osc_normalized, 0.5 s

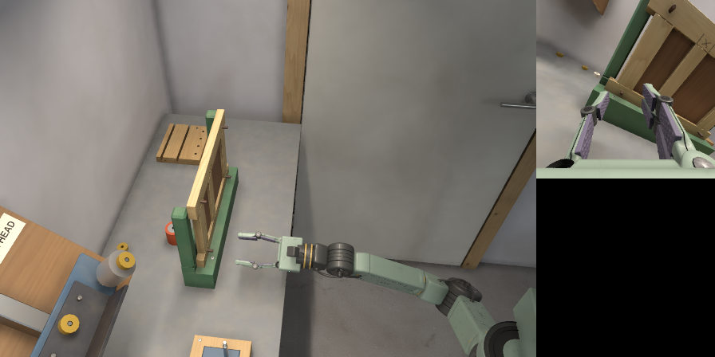R 795 -235 110, 100 9 1, 8 -86 50, 53. Base. Camera 605 429 1059, 14 -69 -71, -98 -21 1

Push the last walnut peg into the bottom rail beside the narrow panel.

[-0.046, -0.006, 0.025, 0.000, 0.000, 0.000, -0.17, 0.000, 0.000, 0.000]
